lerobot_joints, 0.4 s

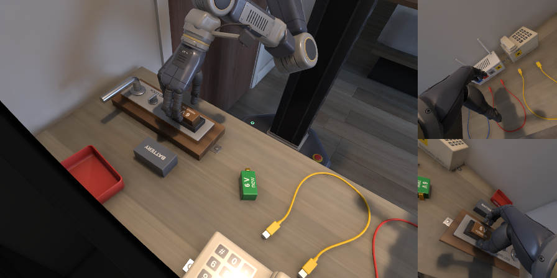R joints -57 47 63 111 -33 -91 -26, 496 -147 848, 0 0 -100, 100 0 0, 45, tips 15 17 125, 23 77 126, 6 77 126, -10 40 66, -22 39 60. L joints 62 71 -46 98 59 -99 16, 506 353 985, 0 0 -100, -100 0 0, 96, tips 15 12 123, 21 -106 124, 4 -106 125, -13 -107 122, -28 -104 102. Torso joints 471. Base. Camera 825 138 1288, -51 -33 -79, -59 81 4
{"right_j1.pos": -56.6, "right_j2.pos": 47.0, "right_j3.pos": 63.2, "right_j4.pos": 111.1, "right_j5.pos": -33.0, "right_j6.pos": -90.9, "right_j7.pos": -25.7, "right_grip.pos": 47, "right_thumb_x.pos": 15.0, "right_thumb_y.pos": 16.8, "right_thumb_z.pos": 124.6, "right_index_x.pos": 23.5, "right_index_y.pos": 77.0, "right_index_z.pos": 125.6, "right_middle_x.pos": 6.3, "right_middle_y.pos": 76.7, "right_middle_z.pos": 125.5, "right_ring_x.pos": -9.9, "right_ring_y.pos": 40.3, "right_ring_z.pos": 66.3, "right_little_x.pos": -21.5, "right_little_y.pos": 39.2, "right_little_z.pos": 59.6, "left_j1.pos": 61.7, "left_j2.pos": 71.4, "left_j3.pos": -46.5, "left_j4.pos": 98.3, "left_j5.pos": 59.1, "left_j6.pos": -98.6, "left_j7.pos": 15.8, "left_grip.pos": 100, "left_thumb_x.pos": 15.1, "left_thumb_y.pos": 12.0, "left_thumb_z.pos": 123.1, "left_index_x.pos": 21.1, "left_index_y.pos": -105.7, "left_index_z.pos": 124.2, "left_middle_x.pos": 4.0, "left_middle_y.pos": -106.2, "left_middle_z.pos": 125.3, "left_ring_x.pos": -12.5, "left_ring_y.pos": -106.9, "left_ring_z.pos": 121.5, "left_little_x.pos": -28.1, "left_little_y.pos": -104.4, "left_little_z.pos": 102.2, "t1.pos": 470.5, "forward.pos": 0.0, "left.pos": 0.0, "turn_left.pos": 0.0}

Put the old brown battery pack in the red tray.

{"right_j1.pos": -58.2, "right_j2.pos": 44.1, "right_j3.pos": 65.4, "right_j4.pos": 110.4, "right_j5.pos": -30.7, "right_j6.pos": -88.2, "right_j7.pos": -24.2, "right_grip.pos": 14, "right_thumb_x.pos": 15.1, "right_thumb_y.pos": 31.8, "right_thumb_z.pos": 124.7, "right_index_x.pos": 23.5, "right_index_y.pos": 61.3, "right_index_z.pos": 125.7, "right_middle_x.pos": 6.3, "right_middle_y.pos": 60.9, "right_middle_z.pos": 125.7, "right_ring_x.pos": -9.9, "right_ring_y.pos": 40.4, "right_ring_z.pos": 66.4, "right_little_x.pos": -21.5, "right_little_y.pos": 39.3, "right_little_z.pos": 59.8, "left_j1.pos": 61.7, "left_j2.pos": 71.4, "left_j3.pos": -46.5, "left_j4.pos": 98.3, "left_j5.pos": 59.1, "left_j6.pos": -98.6, "left_j7.pos": 15.8, "left_grip.pos": 100, "left_thumb_x.pos": 15.1, "left_thumb_y.pos": 12.0, "left_thumb_z.pos": 123.1, "left_index_x.pos": 21.1, "left_index_y.pos": -105.7, "left_index_z.pos": 124.2, "left_middle_x.pos": 4.0, "left_middle_y.pos": -106.2, "left_middle_z.pos": 125.3, "left_ring_x.pos": -12.5, "left_ring_y.pos": -106.9, "left_ring_z.pos": 121.5, "left_little_x.pos": -28.1, "left_little_y.pos": -104.4, "left_little_z.pos": 102.2, "t1.pos": 470.2, "forward.pos": -0.2, "left.pos": 0.1, "turn_left.pos": 0.0}
